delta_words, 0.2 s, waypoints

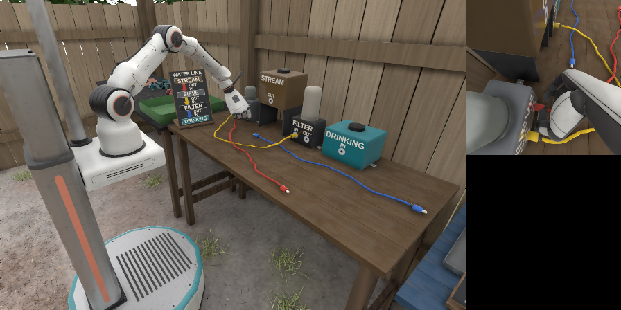R 70 528 1482, 20 79 57, 48 43 -76, 12, tips 23 44 155, 25 90 156, 9 63 93, -14 60 82, -31 58 75. Base. Camera 579, 0 48 88, 100 1 0

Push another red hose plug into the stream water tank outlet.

R left 4 up 23 near 19 tipaway 0 open 4t501496500i500503500m500499510r500498507l501499506 B500500500
